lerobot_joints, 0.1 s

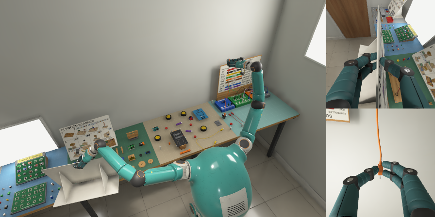R joints 135 78 -25 71 72 -91 -83, 548 -370 1500, 95 20 -23, -22 97 -4, 6, tips 0 -12 145, 12 11 146, -12 10 146. L joints 81 134 -54 72 -103 73 -39, 287 851 1216, 15 77 -62, 98 -18 2, 0, tips 0 5 145, 12 -11 145, -12 -6 145. Torso joints 400. Base. Camera -643 499 2305, 73 -19 -66, -33 -94 -8
{"right_j1.pos": 135.0, "right_j2.pos": 77.9, "right_j3.pos": -25.0, "right_j4.pos": 71.0, "right_j5.pos": 71.6, "right_j6.pos": -91.3, "right_j7.pos": -83.2, "right_grip.pos": 4, "right_thumb_x.pos": 0.0, "right_thumb_y.pos": -11.9, "right_thumb_z.pos": 144.6, "right_index_x.pos": 11.5, "right_index_y.pos": 11.1, "right_index_z.pos": 145.8, "right_middle_x.pos": -11.5, "right_middle_y.pos": 10.4, "right_middle_z.pos": 146.0, "left_j1.pos": 80.9, "left_j2.pos": 134.3, "left_j3.pos": -54.1, "left_j4.pos": 72.4, "left_j5.pos": -103.3, "left_j6.pos": 73.1, "left_j7.pos": -39.2, "left_grip.pos": 0, "left_thumb_x.pos": 0.0, "left_thumb_y.pos": 5.2, "left_thumb_z.pos": 144.5, "left_index_x.pos": 11.5, "left_index_y.pos": -10.5, "left_index_z.pos": 145.4, "left_middle_x.pos": -11.5, "left_middle_y.pos": -6.5, "left_middle_z.pos": 145.2, "t1.pos": 399.9, "forward.pos": 0.0, "left.pos": 0.0, "turn_left.pos": 0.0}

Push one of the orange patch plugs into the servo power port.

{"right_j1.pos": 134.9, "right_j2.pos": 78.1, "right_j3.pos": -24.9, "right_j4.pos": 71.0, "right_j5.pos": 71.7, "right_j6.pos": -91.3, "right_j7.pos": -83.3, "right_grip.pos": 0, "right_thumb_x.pos": 0.0, "right_thumb_y.pos": 8.7, "right_thumb_z.pos": 134.2, "right_index_x.pos": 11.5, "right_index_y.pos": -8.8, "right_index_z.pos": 135.9, "right_middle_x.pos": -11.5, "right_middle_y.pos": -6.6, "right_middle_z.pos": 138.0, "left_j1.pos": 80.9, "left_j2.pos": 134.5, "left_j3.pos": -53.9, "left_j4.pos": 72.7, "left_j5.pos": -103.3, "left_j6.pos": 73.3, "left_j7.pos": -39.1, "left_grip.pos": 0, "left_thumb_x.pos": 0.0, "left_thumb_y.pos": -20.7, "left_thumb_z.pos": 127.6, "left_index_x.pos": 11.5, "left_index_y.pos": 10.5, "left_index_z.pos": 134.5, "left_middle_x.pos": -11.5, "left_middle_y.pos": 20.6, "left_middle_z.pos": 128.1, "t1.pos": 399.9, "forward.pos": 3.6, "left.pos": -22.1, "turn_left.pos": 0.1}
